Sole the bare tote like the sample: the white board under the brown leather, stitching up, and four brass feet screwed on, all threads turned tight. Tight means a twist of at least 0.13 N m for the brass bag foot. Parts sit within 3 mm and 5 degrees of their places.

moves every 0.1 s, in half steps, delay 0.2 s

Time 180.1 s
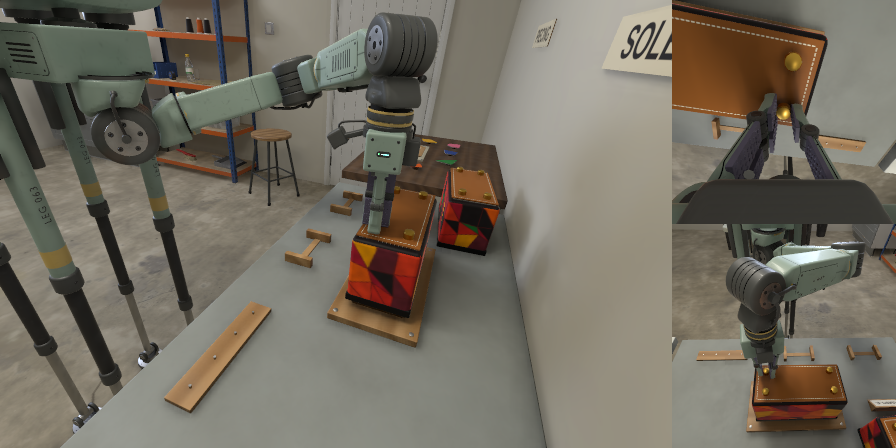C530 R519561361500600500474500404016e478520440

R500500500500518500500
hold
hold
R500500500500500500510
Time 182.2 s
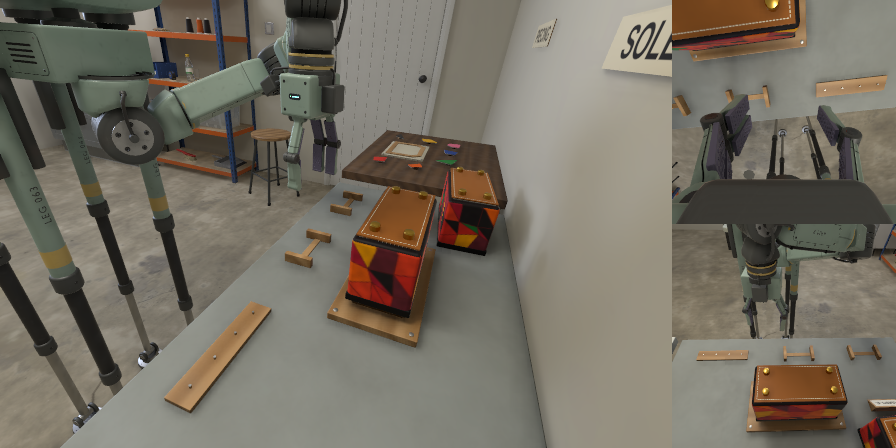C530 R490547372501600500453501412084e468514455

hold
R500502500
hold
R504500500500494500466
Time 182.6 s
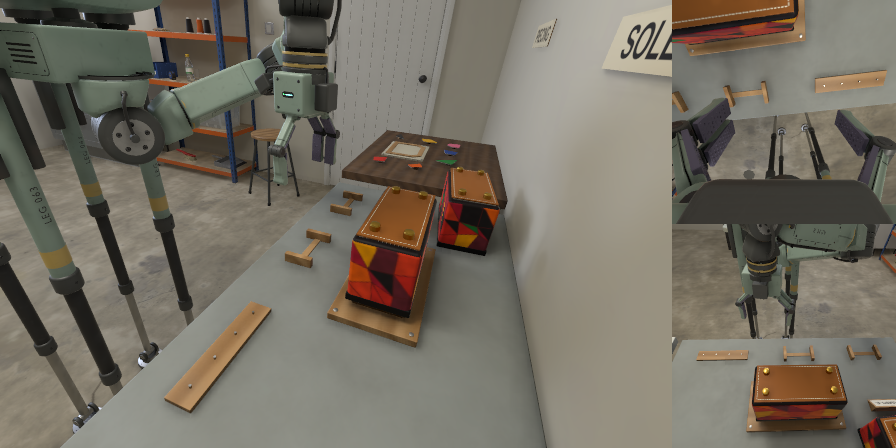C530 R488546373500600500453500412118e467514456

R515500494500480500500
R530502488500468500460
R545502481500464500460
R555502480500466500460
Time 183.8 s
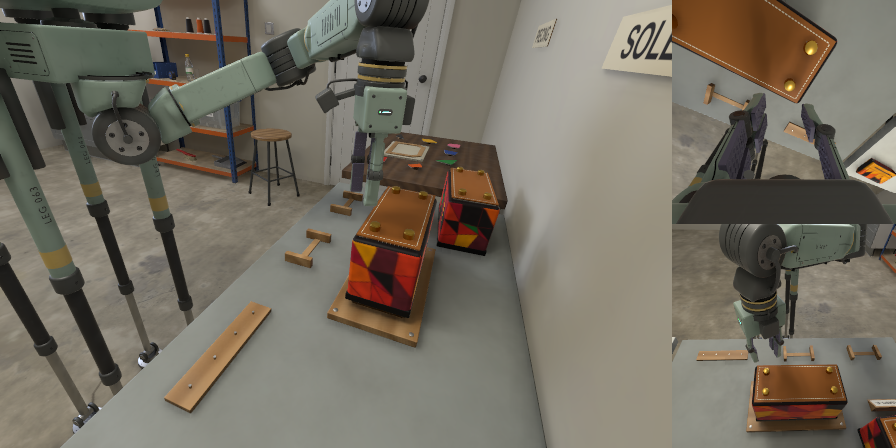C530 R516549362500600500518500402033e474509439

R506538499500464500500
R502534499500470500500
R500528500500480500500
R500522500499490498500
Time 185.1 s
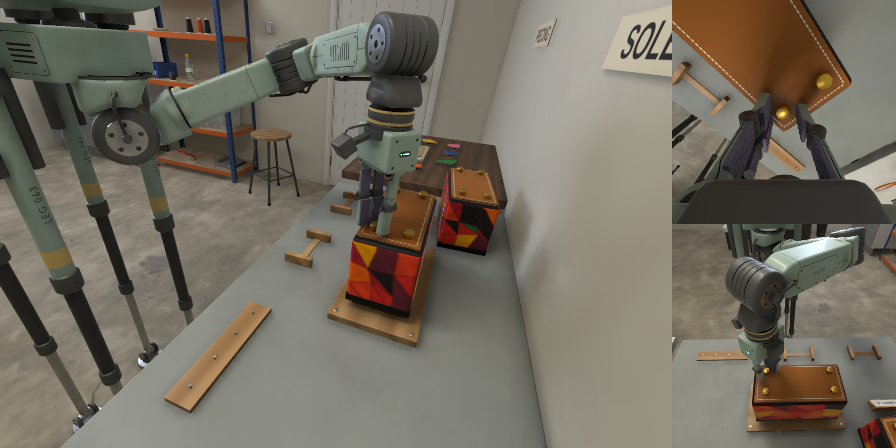C530 R519561361500600500546500411023e476512439

hold
hold
R500500500500502500500
R500500500500518500500
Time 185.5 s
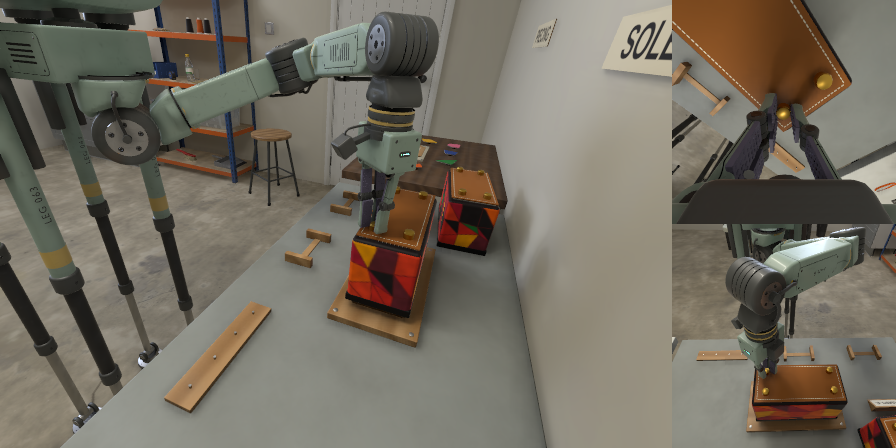C530 R519561361500600500546500411016e476512439

R500500500500540500500
R500500500500548500500
R500500500500542500500
R500500500500526500500
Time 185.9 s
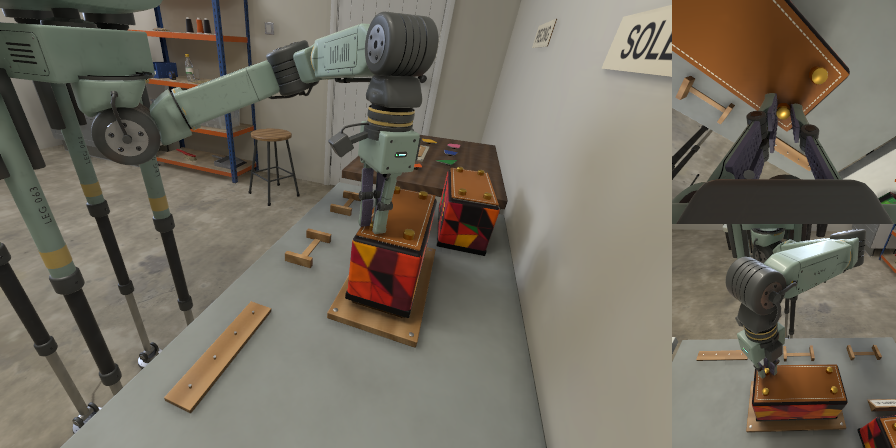C530 R519561361500600500529500404016e476513440

hold
hold
R499500498500514500500
R499500498500526500500
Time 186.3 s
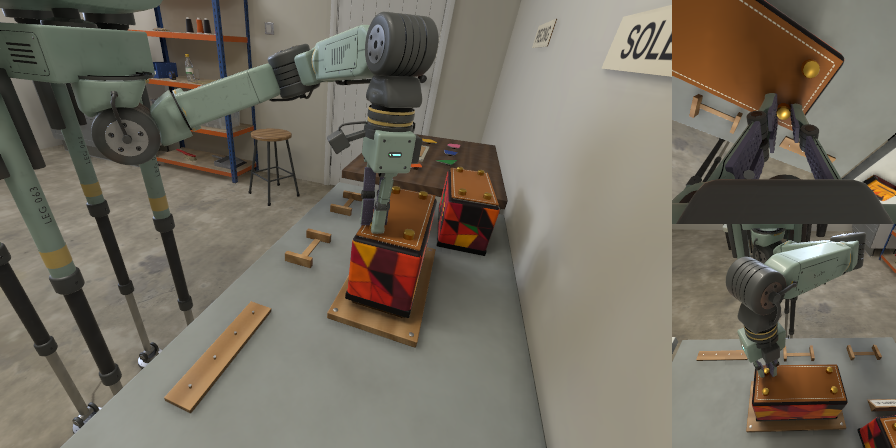C530 R519561361500600500513500401015e477515440

R500500500500526500500
R500500500500522500500
hold
hold
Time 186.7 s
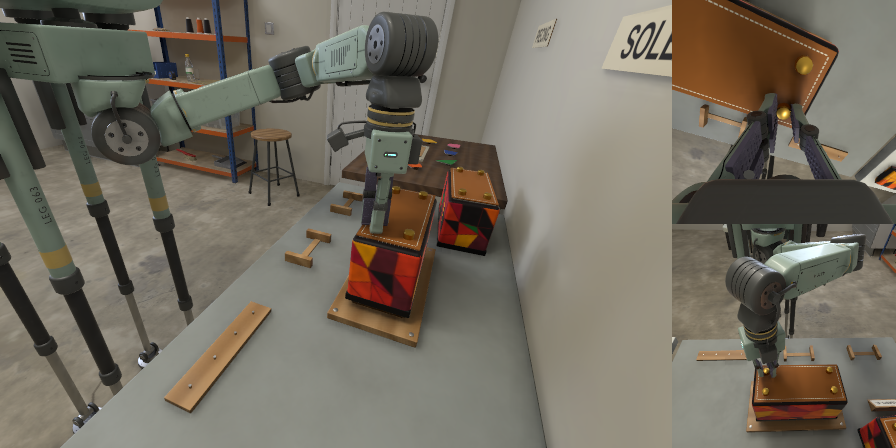C530 R519561361500600500498500400015e477516440

R500500500500502500500
hold
R500500500500502500510
hold
hold
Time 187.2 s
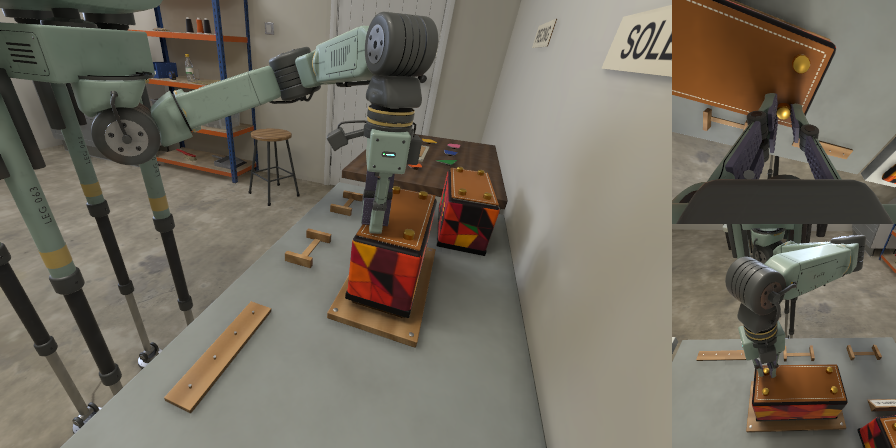C530 R519561361500600500494500400017e477516440

hold
hold
hold
R500480500
R494460501500500500519
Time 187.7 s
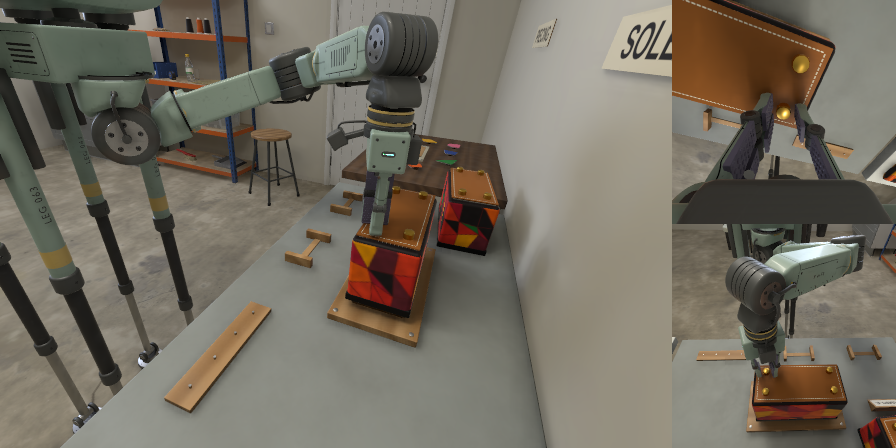C530 R519561361500600500494500400025e477516440

R471446510
R446446522500500500540
R423458530500500500537
R409474534500500500540e462476554
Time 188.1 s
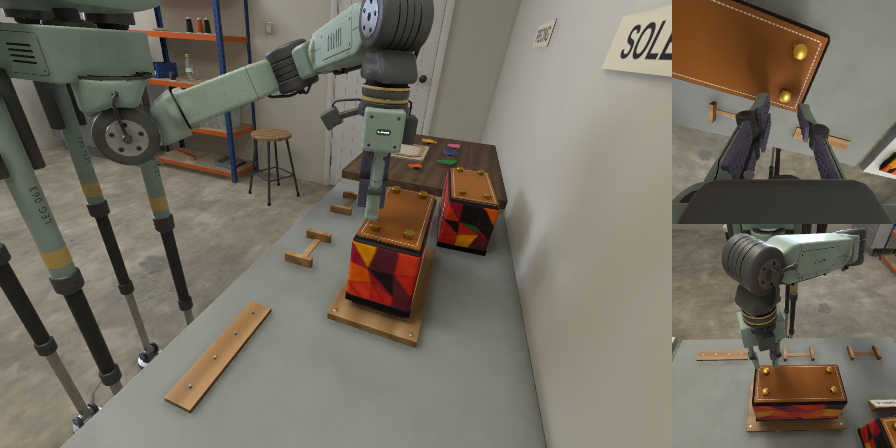C530 R513551363500600500494500400041e474511442

R410484536501500502540
R418490531501500502540
R435494523499500503540
R456496516499500503540
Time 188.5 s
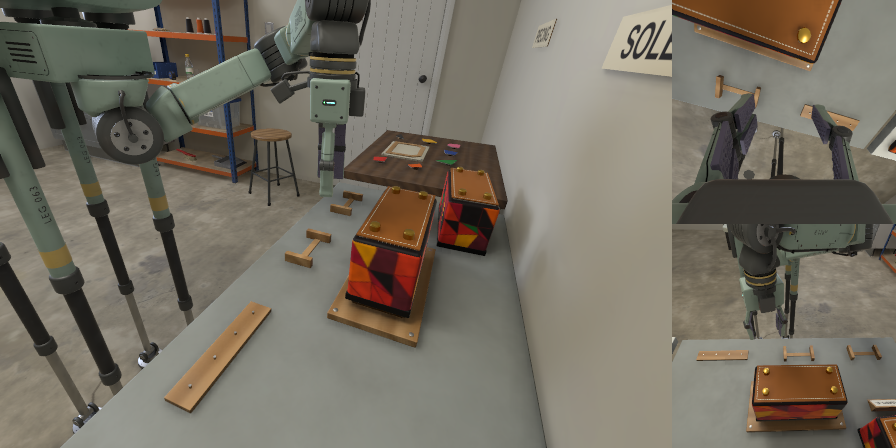C530 R494547370501600500494500400076e466507454

R477498508501500502535
R492500502501500502500
hold
hold
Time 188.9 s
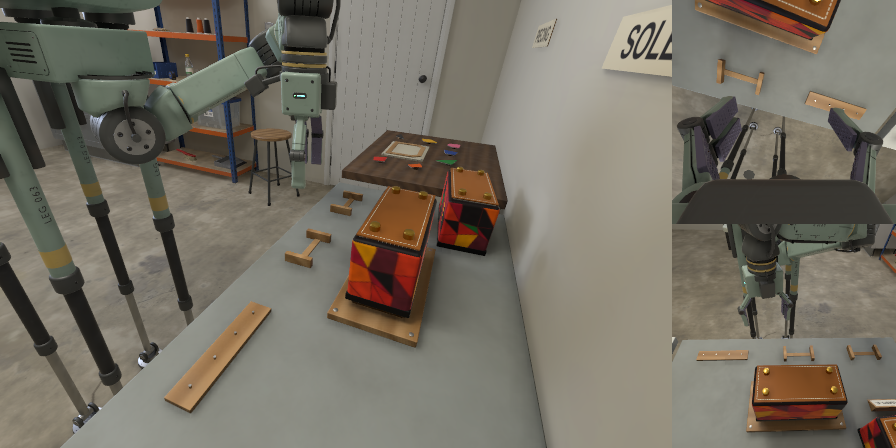C530 R488546373501600500494500400107e464507457

hold
hold
hold
hold
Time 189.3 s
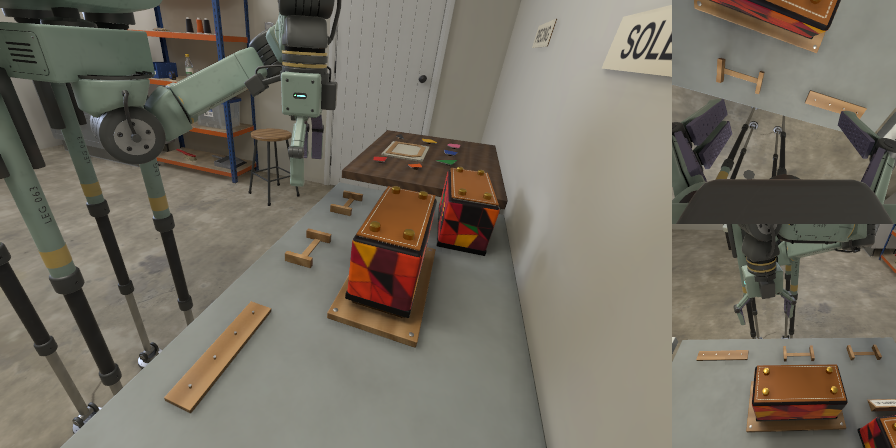C530 R488546373500600500494500400120e464507457

hold
hold
hold
hold
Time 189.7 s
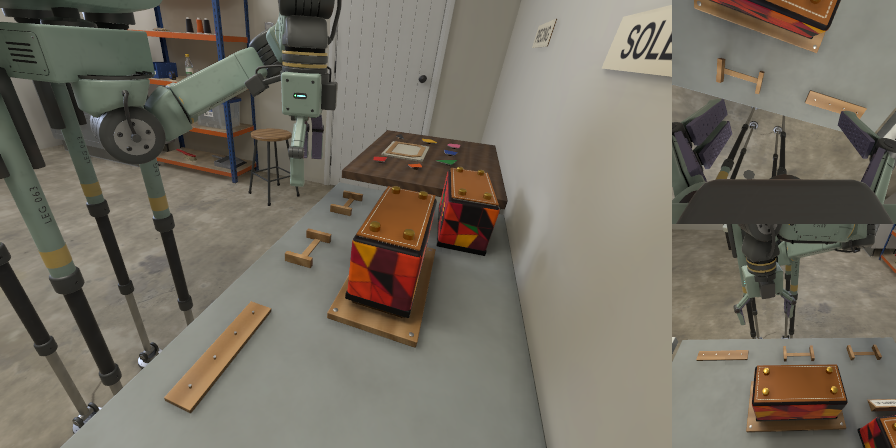C530 R488546373500600500494500400120e464507457

hold
hold
hold
hold
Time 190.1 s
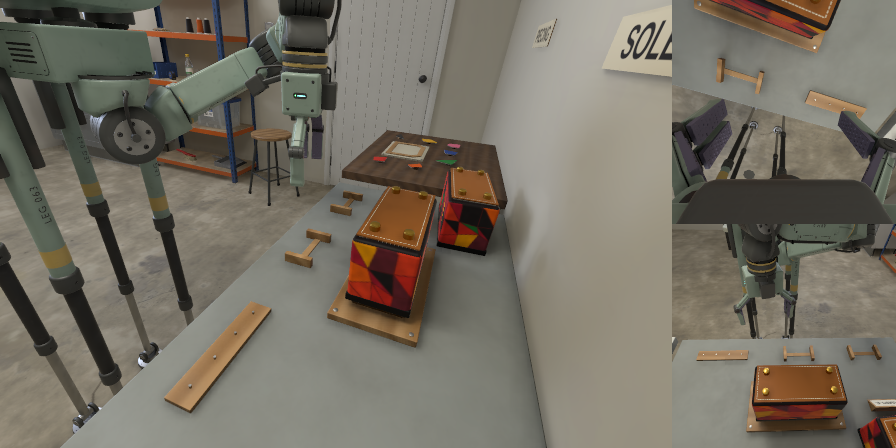C530 R488546373500600500494500400120e464507457

done
